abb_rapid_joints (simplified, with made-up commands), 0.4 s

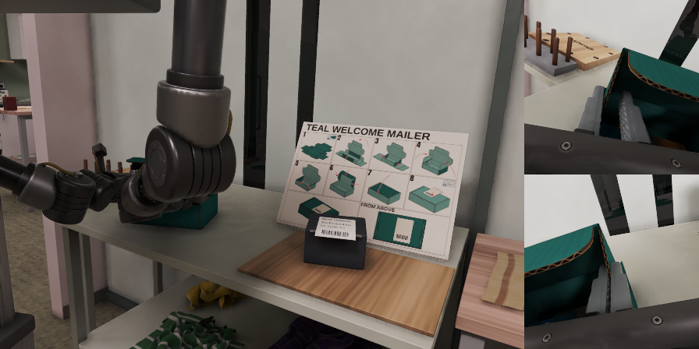R joints 2 -2 -47 68 52 6 19, 527 -95 111, 99 -8 -10, -9 -99 -7, 2. L joints 7 1 -60 65 61 -2 27, 528 89 111, 99 7 -11, 8 -99 7, 20. Torso joints 945. Base. Camera -385 -404 350, 96 16 -22, 17 -99 3
T_ROB_R: MoveAbsJ [1.8,-2.0,-47.2,68.4,51.8,5.9,18.8], v10, fine, tool0;
T_ROB_R: g_MoveTo 1.7;
T_ROB_L: MoveAbsJ [7.0,1.0,-60.4,65.0,61.2,-1.6,26.7], v10, fine, tool0;
T_ROB_L: g_MoveTo 19.8;
Set_torso [944.8];
Set_base [0.0,0.0,0.0];

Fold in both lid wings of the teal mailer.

T_ROB_R: MoveAbsJ [1.7,-2.0,-47.2,68.6,51.8,5.7,18.7], v10, fine, tool0;
T_ROB_R: g_MoveTo 0.1;
T_ROB_L: MoveAbsJ [2.4,3.4,-62.4,74.5,65.6,-2.1,21.2], v100, fine, tool0;
T_ROB_L: g_MoveTo 19.7;
